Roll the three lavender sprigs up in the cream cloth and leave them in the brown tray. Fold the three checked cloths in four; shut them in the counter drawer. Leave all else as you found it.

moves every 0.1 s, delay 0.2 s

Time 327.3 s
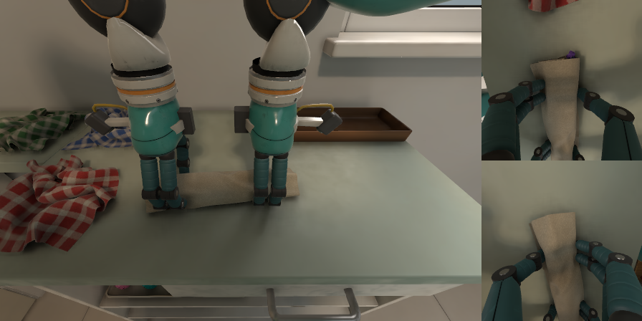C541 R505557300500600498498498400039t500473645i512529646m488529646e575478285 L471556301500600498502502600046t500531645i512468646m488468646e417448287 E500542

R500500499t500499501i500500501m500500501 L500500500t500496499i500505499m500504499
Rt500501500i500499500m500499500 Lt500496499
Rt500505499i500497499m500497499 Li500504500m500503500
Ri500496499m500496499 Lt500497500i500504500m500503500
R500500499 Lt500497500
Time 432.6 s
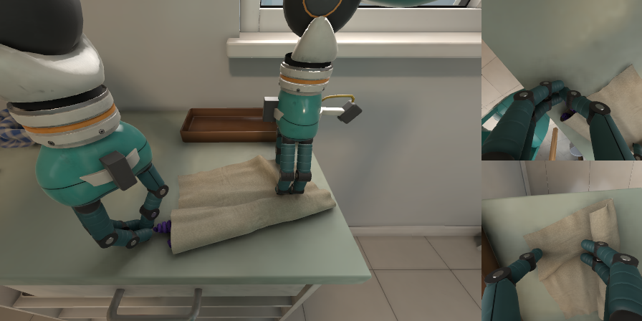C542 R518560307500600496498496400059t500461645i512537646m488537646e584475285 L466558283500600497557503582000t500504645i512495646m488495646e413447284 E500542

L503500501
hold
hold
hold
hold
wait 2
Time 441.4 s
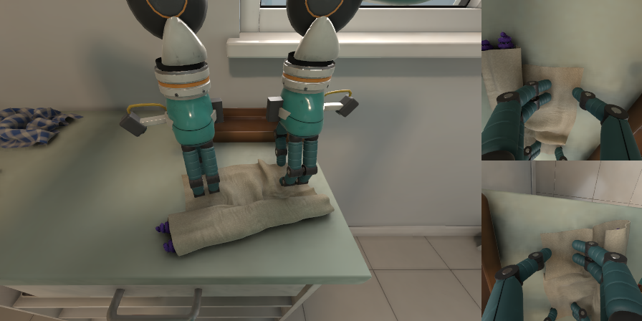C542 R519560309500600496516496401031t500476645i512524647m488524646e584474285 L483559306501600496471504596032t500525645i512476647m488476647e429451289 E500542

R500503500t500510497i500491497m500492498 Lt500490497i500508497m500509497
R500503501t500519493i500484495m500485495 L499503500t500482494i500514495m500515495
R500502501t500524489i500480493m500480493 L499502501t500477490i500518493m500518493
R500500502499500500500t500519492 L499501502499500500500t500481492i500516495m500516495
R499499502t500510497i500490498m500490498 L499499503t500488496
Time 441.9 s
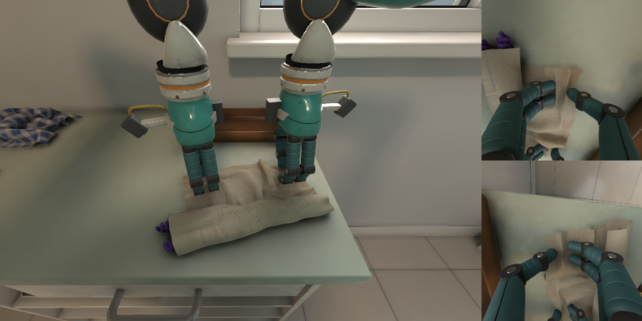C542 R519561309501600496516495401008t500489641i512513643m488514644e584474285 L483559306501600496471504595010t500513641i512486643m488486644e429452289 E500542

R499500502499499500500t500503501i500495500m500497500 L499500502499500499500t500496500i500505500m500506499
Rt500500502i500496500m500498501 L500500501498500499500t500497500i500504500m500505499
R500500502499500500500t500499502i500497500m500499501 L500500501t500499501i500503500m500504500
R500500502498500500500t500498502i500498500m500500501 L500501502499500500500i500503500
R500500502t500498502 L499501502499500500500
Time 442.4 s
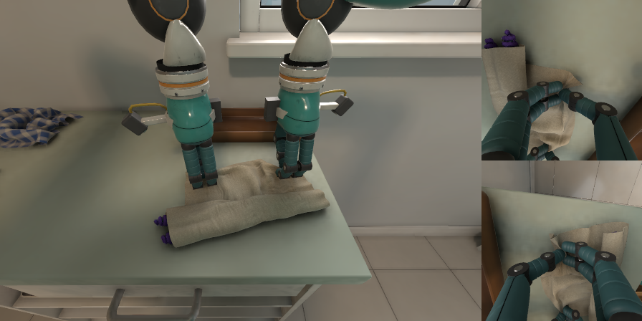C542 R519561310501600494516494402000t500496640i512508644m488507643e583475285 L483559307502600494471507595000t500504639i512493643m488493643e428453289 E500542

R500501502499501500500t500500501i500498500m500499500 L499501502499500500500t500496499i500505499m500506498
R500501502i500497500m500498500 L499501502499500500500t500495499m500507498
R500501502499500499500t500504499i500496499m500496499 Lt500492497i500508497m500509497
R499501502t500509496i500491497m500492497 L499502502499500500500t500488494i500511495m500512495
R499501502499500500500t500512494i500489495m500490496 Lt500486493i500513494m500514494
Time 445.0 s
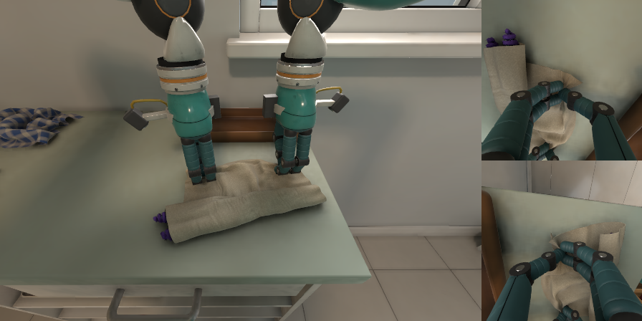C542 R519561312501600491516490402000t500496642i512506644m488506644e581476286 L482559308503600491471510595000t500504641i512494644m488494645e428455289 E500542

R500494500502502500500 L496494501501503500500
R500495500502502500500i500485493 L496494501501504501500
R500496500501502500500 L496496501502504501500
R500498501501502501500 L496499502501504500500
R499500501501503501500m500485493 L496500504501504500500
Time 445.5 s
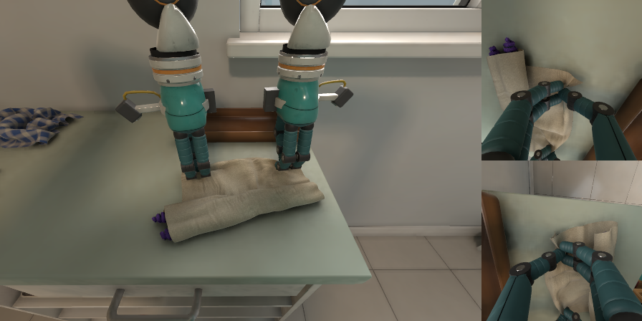C542 R519558312501600493513493401000t500496641i512505644m488506644e582474286 L481557309502600493476507597000t500504641i512495644m488494645e426453288 E500542

R499501501501503500500 L496500506501505500500
R498501502501503500500 L496500508502505500500
R498500503502504500500 L496501510502505500500
R498500503502504500500t500517491 L496501511501505501500
R498501503501504500500 L497500511501505501500
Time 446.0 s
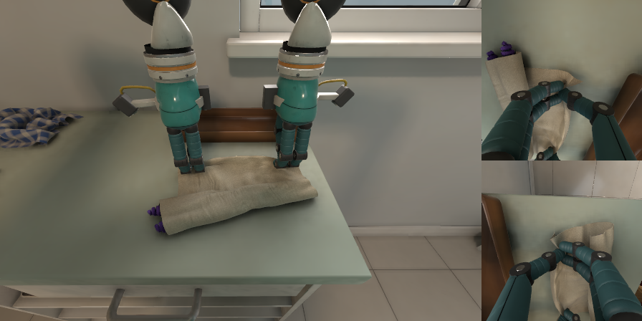C542 R518558313500600495508495400000t500496642i512504644m488505644e582474286 L478556312501600496485504599000t500504641i512495644m488494645e425452288 E500542

R498501503501504500500t500517490 L497500512502506500500
R498500503502504500500t500517490i500484492 L497501512502506500500
R498500503502503500500m500484492 L497500512501505500500
R498500502501503500500 L498500511501504500500
R498500502501503500500 L498501510501504500500
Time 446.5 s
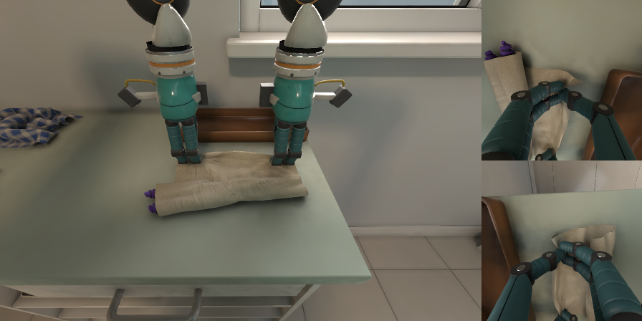C542 R517558315500600499500499400000t500497642i512505645m488506645e581474286 L476556319500600498495502600000t500504641i512495644m488494645e425454288 E500542

R498500502501503500500 L498501509501504500500
R498501502 L498500507501503500500
R499500501500501500500 L499500504
R500500500
hold
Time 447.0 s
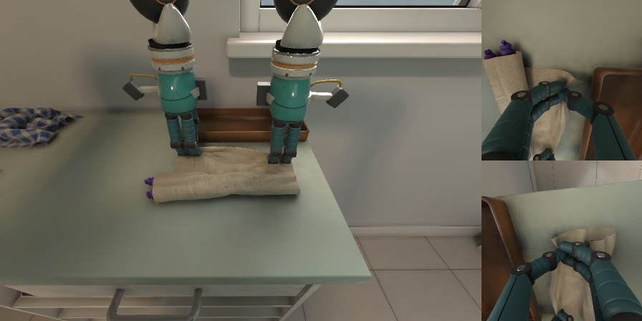C542 R516558316500600500496500400000t500497642i512504645m488506645e580474286 L475556324500600500501500600000t500504641i512495644m488494645e425456288 E500542

hold
R500498500 L500497499
R500495500500499500500 L500494499
R500492499500498500500 L500492499
R499492498500498500500 L499491497
R499492498 L499489497
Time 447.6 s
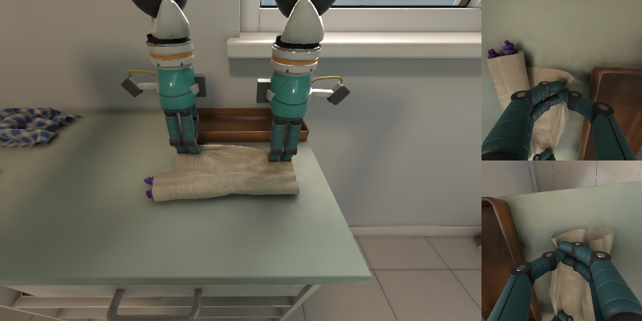C542 R516556316500600500496500400000t500497642i512504645m488506645e581473286 L475555323500600500501500600000t500504641i512495644m488494645e425455288 E500542

R499491498500499500500 L499489497
R500492496501499500500 L500489495501500500500
R500492494502499500500 L499489492502500500500e497485497
R499492492504500500500 L499489490503500500500
R498493489505500500500e505490499 L498490487505500500500
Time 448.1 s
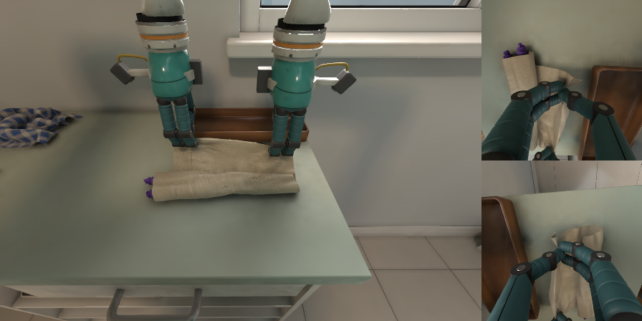C542 R516552314500600501499501400000t500497642i512504645m488506645e582471286 L475549321500600501501499600000t500504641i512495644m488494645e423450287 E500542

R499495489505500500500 L498492486505500500500
R499496489505500500500t500517490 L498494485505500500500
R499499488505500500500 L499498485505500500500
R499500488505500500500 L498499485505500500500
R499502489505500500500 L498501484504500500500
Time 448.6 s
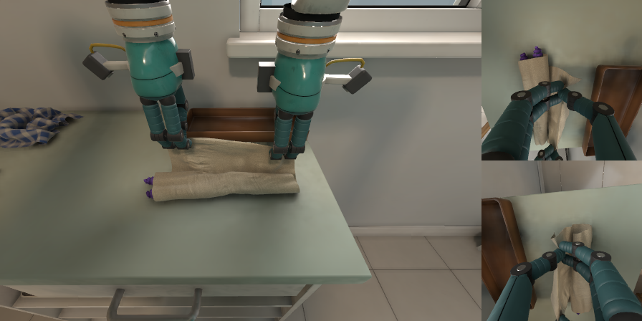C542 R515549309500599510499510401000t500497642i512504645m488506645e584467285 L474544314500599510501490599000t500503641i512495644m488494645e420441285 E500542

R498502489504500500500 L498502484504500500500
R499503489504500500500 L498503484504500500500
R499503489505500500500 L498503484505500500500
R499504489505500500500 L499504485505500500500
R498505489505500500500 L498506485505500500500e503500501
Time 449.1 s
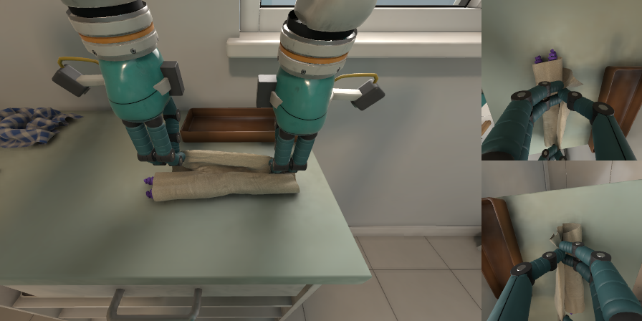C542 R515550303500598519499519402000t500497642i512504645m488506645e585467285 L473545306500598519501481598000t500503641i512495644m488494645e419438283 E500542

R499506490505500499500 L498508486505500500500
R499506490505500499500 L499509487505500500500
R499506491504500500500 L498509488504500500500
R499506492503500500500 L499509489503500500500
R499505493503500500500 L499508491503500500500
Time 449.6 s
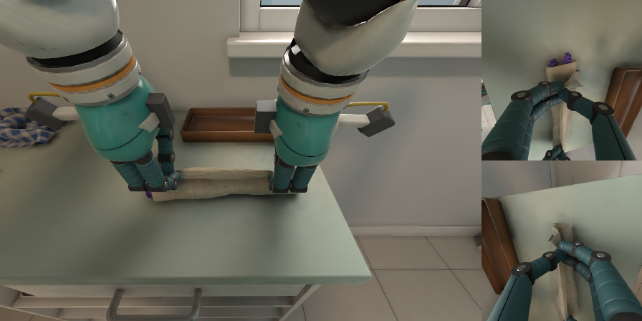C542 R514552297501596529499529404000t500497642i512505645m488506645e584469285 L472549298500596529501471596000t500503641i512495644m488494645e420439284 E500542

R499505494503500500500 L499508492
R500505495 L500507493502500500500
R500505495501500500500 L500507493502500500500
R499504496501500500500 L500506495
R499503497501500500500 L500504497501500500500e504503501
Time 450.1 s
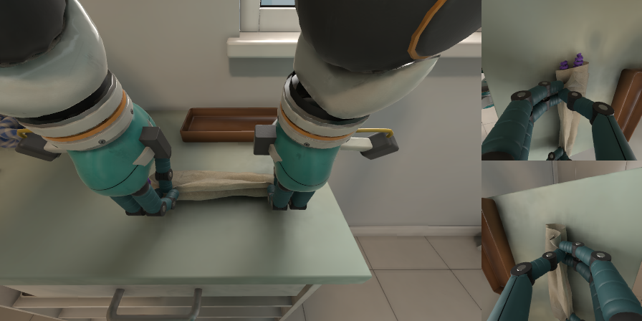C542 R514555294501594533499533406000t500497642i512505645m488506645e583472286 L472553294501594533501467594000t500503641i512495644m488494645e420445286 E500542

R500502499
hold
L499501500
R500500500
hold
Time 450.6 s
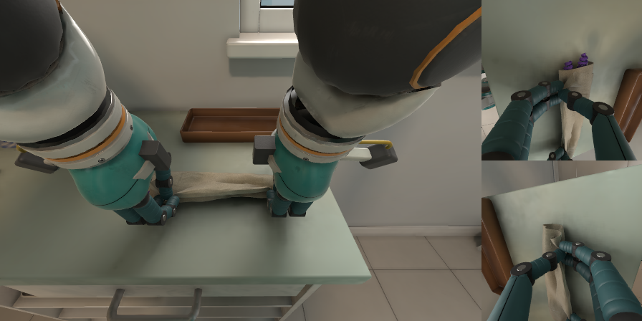C542 R514556293501594534499534406000t500497642i512505645m488506645e582474285 L472555293501594534501466594000t500503641i512495644m488494645e421447286 E500542

hold
hold
hold
hold
hold
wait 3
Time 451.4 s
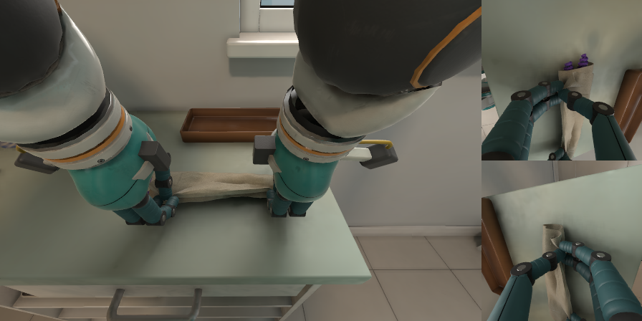C542 R514556293501594534499534406000t500497642i512505645m488506645e582474285 L472555293501594534501466594000t500503641i512495644m488494645e420447286 E500542

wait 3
R500501500499500500500 L500501499498500500500
R500503500497500500500 L500503499497500500500
R500504499495500500500 L500503500496500500500
R500503499495500500500 L500503498495500500500m500516492
R500502499496500501500t500511494i500489495m500489495 L500502498495500500500t500490495i500510495m500512495
R500501498496500501500t500498500i500500499m500499499 L500501498496500500500t500502501i500499500m500501499
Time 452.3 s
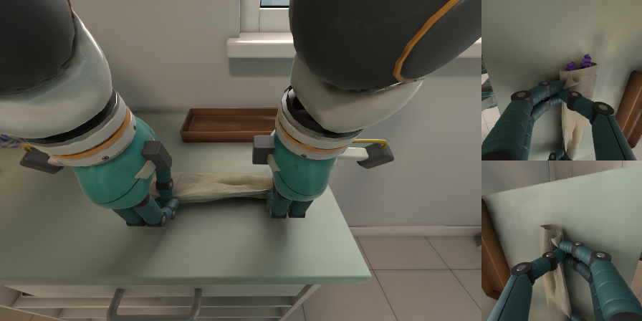C542 R514557293501596529499529404000t500497642i512505645m488506645e583474285 L472556292501596529501471596000t500503641i512495644m488494645e420447286 E500542

R500500497496500500500t500489503i500508501m500507501 L500500498497500500500t500510504i500493502m500494502
R500500497496500500500t500488504i500509502m500508502 L500500497497500500500t500513504i500490502m500492501
R500500497497500500500t500484504i500513502m500512502 L500500497496500500500t500515504i500488502m500489502
R500500497497500500500t500492502i500507501m500507501 L500500497496500500500t500507502i500494501m500494501
R500500497496500500500t500494500i500506500m500506500 L500500497497500500500t500506500i500494500m500494500
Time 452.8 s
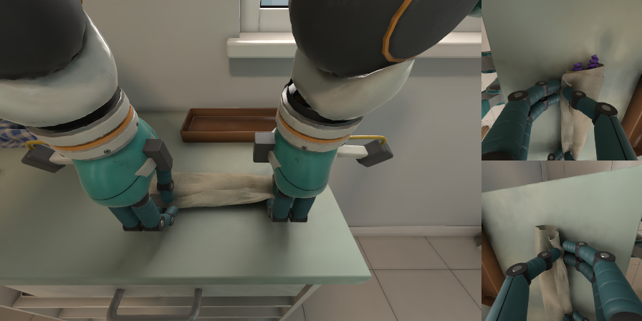C542 R514558291500598522499522402006t500488645i512511646m488511646e584474285 L472557291501597522501478597007t500513645i512488646m488488646e420446286 E500542

R500500497496500500500 L500500497497500500500
R500498498497500500500t500498500i500503500m500503500 L500497498496500500500m500497500
R500494498497500500500t500498500i500503500 L500494499496500500500t500502500i500498500m500497500e503490499
R500490498496500500500i500502500m500502500e500490501 L501491499496500500500e503488498
R500487498496500500500t500498500i500502500m500502500 L501489498496500501500t500502500i500498500
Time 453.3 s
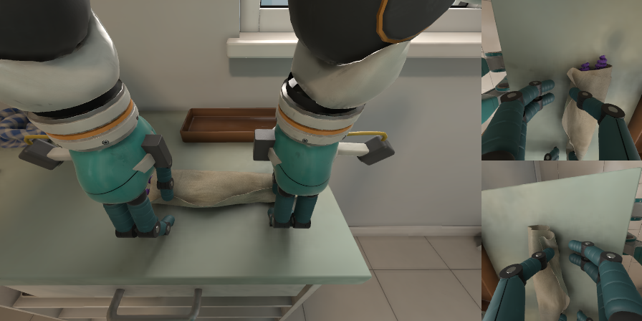C542 R514557290500599516498516401022t500480646i512519647m488519647e584473285 L472556289501599516501484599022t500520645i512481646m488481646e420445285 E500542

R500486500496500500500 L501487499497500500500t500501500
R500489500496500500500t500497500i500503500m500503500 L501489500496500500500t500503500i500497500m500497500
R500490502496500500500 L503490502496500500500i500497500
R499492504496500500500t500496500i500504500m500504500 L505491505496500500500t500504500i500496500m500496500
R499493508496500500500t500496500m500504500 L507492509496500500500t500504500i500496500m500496500
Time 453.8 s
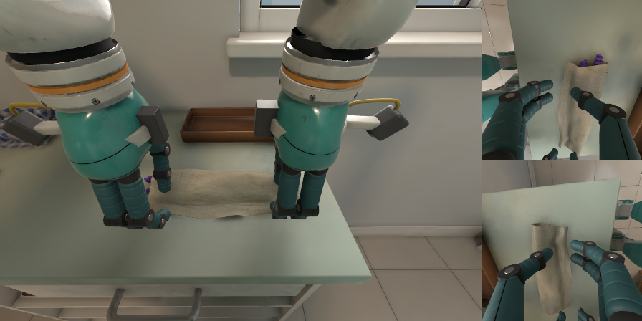C542 R514551289500600509498509400027t500477646i512522647m488522647e585468285 L472550289500600508501492600027t500523645i512478647m488478646e420438284 E500542

R498492511495500500500i500504500 L510493513495500500500t500504500i500496500m500496500
R497492513495500500500t500496500i500504500m500504500 L512494515495500500500t500504500i500496500m500496500
R496493514496500500500i500504500 L513494516496500500500t500504500i500496500m500496500
R497495514496500500500t500496500i500504500m500504500 L512494516496501500500t500504500i500496500m500496500e510503503
R497496513497500500500t500497500i500503500m500504500 L512495515496500500500t500504500i500496500m500496500
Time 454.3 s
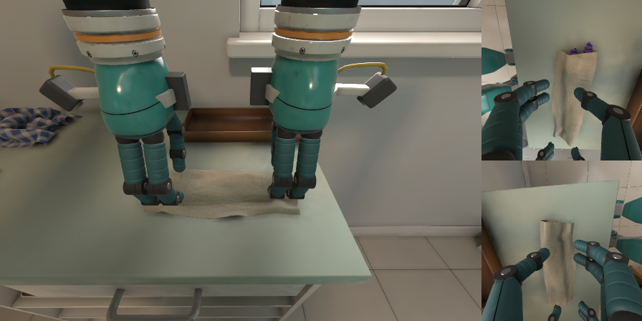C542 R512546294500600500498500400038t500472646i512527647m488527647e584466286 L477546294500600500501500600038t500528645i512473647m488473647e422438284 E500542

R497496511498500500500t500495500i500505500m500505500 L510496513498500500500t500504500i500496500m500496500
R498497508498500500500 L508498511499500500500
R499499505 L505499506499500500500
R500500502i500501500 L501500502
Lm500499500
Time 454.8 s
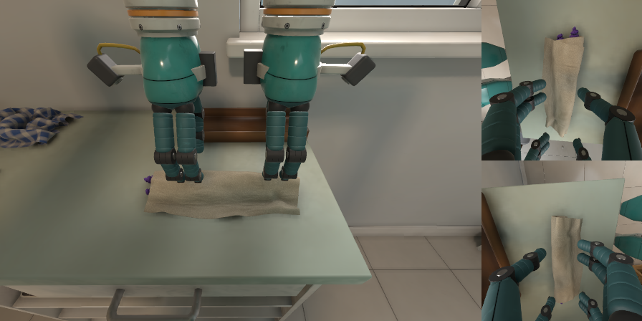C542 R511544300500600495499495400049t500467646i512532647m488532647e582466286 L483543301500600495501505600048t500533645i512468647m488468647e426440286 E500542

hold
Lt500502500i500498500m500498500
R499503500 L498503500501500500500
R498507500501500500500t500501500i500499500m500499500 L496506500t500502500i500497500m500498500
R497510500 L494509500501500500500i500498500
R496511500501500500500 L493511501502500500500t500502500i500498500m500498500
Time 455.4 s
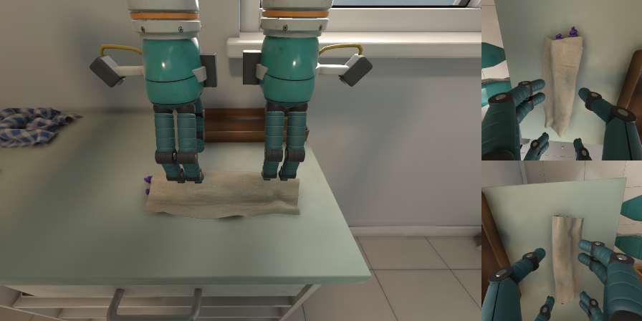C542 R511545300500600495498495400050t500466646i512533647m488533647e581466286 L482544301500600495501505600052t500535645i512466647m488466647e426440286 E500542

R495512500502500500500 L493512501m500498500
R496512500t500501500i500499500m500499500 L494513501501500500500t500503500i500498500m500497500
R497512500501500500500 L495513501501500500500i500498500
R498512500501500500500t500501500 L496512500501500500500t500501500
R499512500 L498511500
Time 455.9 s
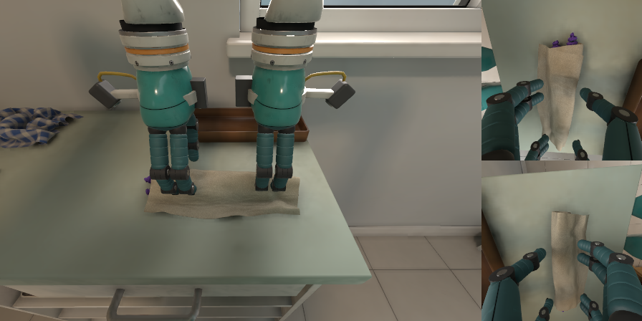C542 R509551300500600498499498400048t500467646i512532647m488532647e579470287 L479551302500600498501502600056t500537645i512464647m488464647e425443286 E500542

R499511500i500499500 L499511500m500501500
R499510500 L500510500m500501500
R500510500 L500509500t500499500i500501500
R500508500 L499508500
R500505500 L499506500t500497500i500503500m500502500
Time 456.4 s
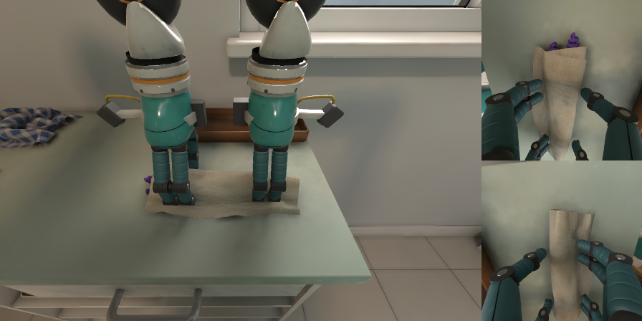C542 R508558300500600498499498400047t500468646i512531647m488531647e578474287 L478556302500600498501502600058t500538645i512463647m488463647e425447287 E500542

R500502500t500504499i500497499m500497499 Lt500497500m500503500
R500501500t500504500i500496500m500496500 Lt500497500i500503500m500503500
R500500500499500500500t500503500i500497500m500498500 Lt500498500
Rt500505499i500495499m500496499 Lt500494499i500505499m500504499
R500500500t500501500i500499500m500499500 Lt500499500i500501500m500501500
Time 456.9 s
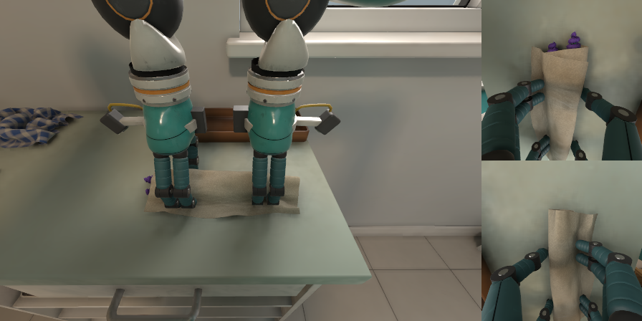C542 R508560300500600498499498400041t500471645i512529647m488529646e577475287 L478558302500600498501502600052t500535645i512466647m488466647e426449288 E500542

Rt500504499i500497499m500497499 Lt500496500i500503500m500503500
Rt500506499i500496500m500495500 Lt500494499i500505499m500506499
Rt500508498i500494499m500494499 Lt500491498i500507499m500507499
Rt500507498i500494499m500494499 Lt500492498i500507499m500507499
Rt500504499 Lt500494499i500506500m500505500
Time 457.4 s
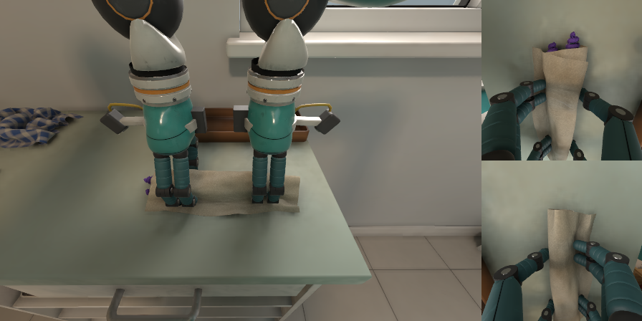C542 R508560300500600498499498400031t500476644i512524646m488525646e577475287 L478558302500600498501502600042t500529645i512470646m488470646e426449288 E500542

Rt500501501i500498500m500498500 Lt500497500i500504500m500503500
Rt500499501 Lt500498500i500503500
Ri500500501m500500501 Lt500500501
Rt500499501
Rt500502500i500498500m500498500 Lt500498500i500503500m500502500
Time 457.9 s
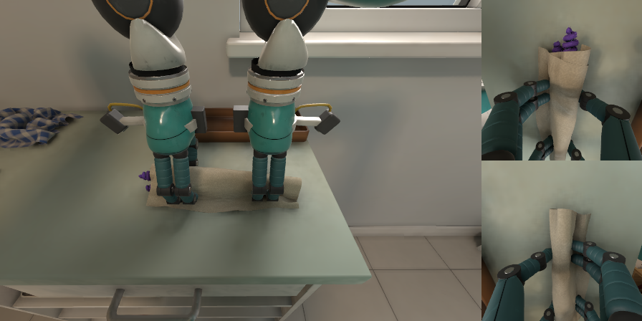C542 R508560300500600497499497400023t500480644i512520646m488521645e577475287 L478558302500600498501502600033t500525644i512475646m488475646e426449288 E500542

Rt500503500 Lt500497500m500503500
Ri500497499m500497499 Lt500496499i500503500m500503500
Rt500503499i500497499 Li500503500m500503500
Rm500497500 Lt500496500i500503500m500503500
Lt500497500i500503500
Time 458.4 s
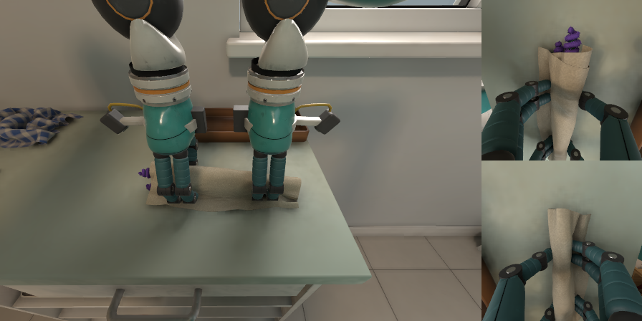C542 R508560300500600498499498400020t500482644i512519646m488519645e577475287 L478558302500600498501502600029t500523644i512477646m488477646e426449288 E500542

Rt500502500i500498500 Lt500497500m500503500
Lt500497499i500504499m500504499
Ri500498500 Lt500497499
Rt500502500i500497500m500498500
hold
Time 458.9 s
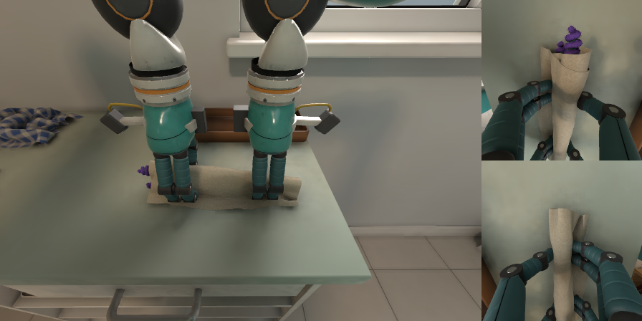C542 R508560300500600498499498400017t500483644i512517646m488518646e577475287 L478558302500600498501502600023t500520644i512480646m488480646e426449288 E500542

Rt500502500m500498500 Lt500498500i500502500m500502500
Rt500503499i500497499m500498499
Rm500498499 Lm500502500
Ri500497499m500498499 Lt500498500i500502500m500503500
Rm500498500 Li500502500
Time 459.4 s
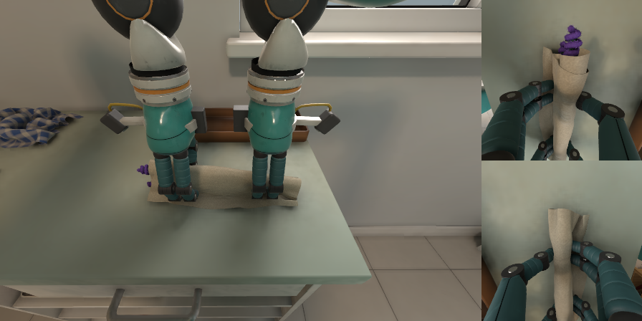C542 R508559300500600498499498400015t500484644i512516646m488516646e577475287 L478558302500600498501502600019t500518644i512482646m488481646e426449288 E500542

Lt500497500
Rt500502500 Li500503499m500503499
hold
Lt500496499
Rt500503499i500497499 Li500503500
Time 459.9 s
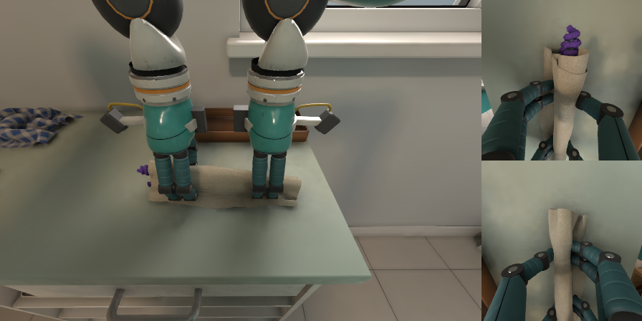C542 R508560300500600498499498400014t500485644i512516646m488516646e577475287 L478558302500600498501502600019t500518645i512482646m488482646e426449288 E500542

hold
hold
Lm500503500
hold
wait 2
Lm500504499
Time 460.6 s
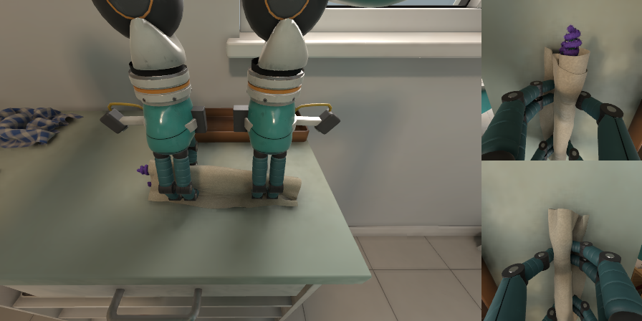C542 R508559300500600498499498400014t500485644i512516646m488516646e577475287 L478558302500600498501502600018t500518645i512483646m488483646e426449288 E500542

hold
hold
Li500503499
hold
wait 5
R500498500501500500500 L500498500501500500500
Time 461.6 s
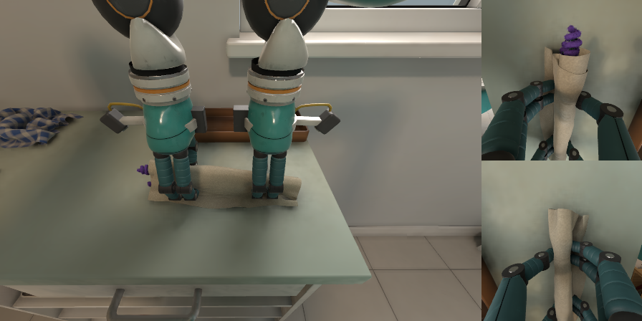C542 R508559300500600498499498400014t500485644i512516646m488516646e577475287 L478558302500600498501502600018t500518645i512483646m488483646e426449288 E500542

R500495500502500500500e500493501 L500496500502500500500
R500493501504500500500 L500493501503500500500
R500492501504500500500 L501491501504500500500i500503499
R500491500504500500500 L501490501505500500500t500495498
R501490501505500500500 L501491501505500500500t500496499i500503500
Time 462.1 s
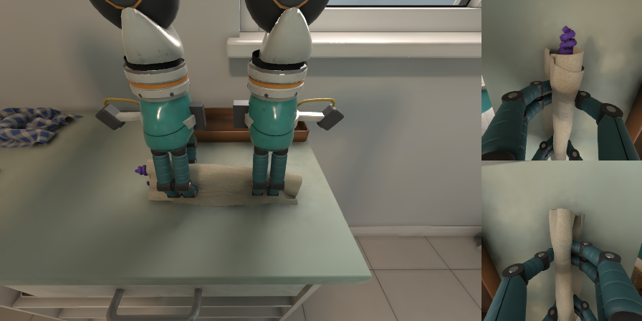C542 R508557301500600502498502400013t500485644i512516646m488515646e577473287 L478556302500600502501498600017t500517645i512483646m488484646e426447287 E500542

R501490501505500500500 L501491501504500500500
R501492502505500500500i500497500m500498500 L501492501504500500500
R501493504505500500500 L501494504505500500500t500496499i500503499m500503499e504490498
R502494506505500500500 L502494507505500500500
R503494510505500499500t500503499i500497499 L503494510505500500500
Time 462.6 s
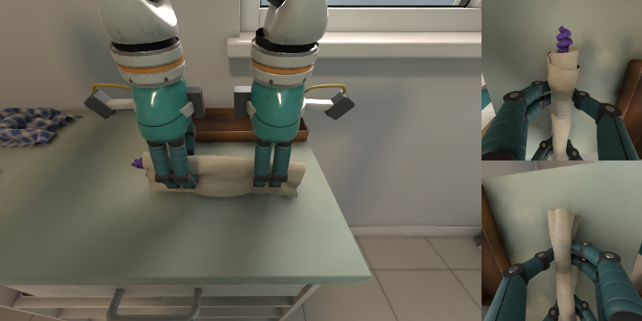C542 R508552302500599511498511401012t500485644i512515646m488515646e579469287 L479551303500599510501490599015t500516645i512484646m488484646e426441286 E500542

R504495513505500499500m500498499 L504495513505500500500
R505495517505500500500 L505495517505500500500i500503499
R506495519505500500500i500497499 L505495520505500500500
R506495522505500500500 L506495522506500500500
R506496523505500500500 L506496522505500500500
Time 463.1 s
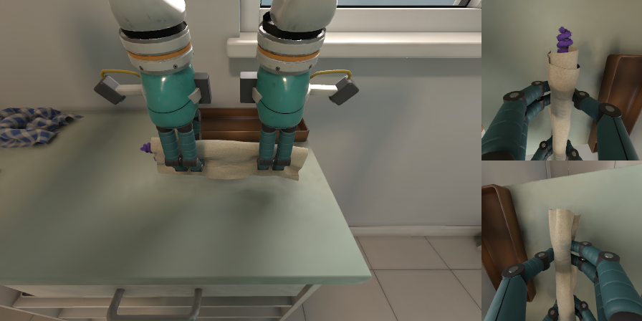C542 R511549309500598520498520402012t500485644i512515646m488514646e580467287 L481548310500598520501480598014t500516645i512484646m488484646e429439286 E500542

R506496523505500500500 L506497523505500500500i500503499m500503499
R506497522505500500500 L506498523505500500500e508501501
R506498522504500500500 L505498522504500500500e508502502
R505499521503500500500 L505498521503500500500e506504502
R504500521503500500500 L504500521503500500500e505506502
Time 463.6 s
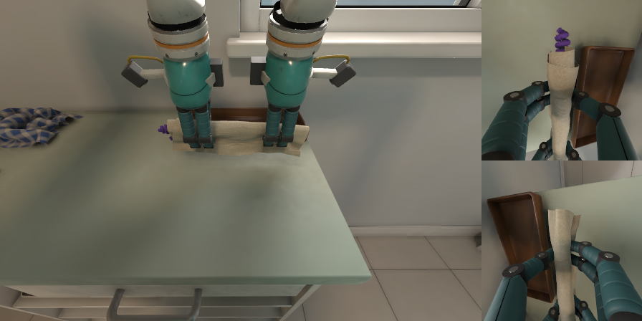C542 R514547321501596529499529404012t500485644i512515646m488514646e582466286 L484546323500596529501471596013t500515645i512485646m488485646e432440286 E500542

R504499521503500500500 L504500522503500500500e506506502
R505501522503500500500 L505501521502501500500e506508503
R504502523 L505502522502501500500e506510503
R504500524502500500500 L504501524503500500500e506510502
R504500523502500500500 L504501524t500497499m500503500e507511502
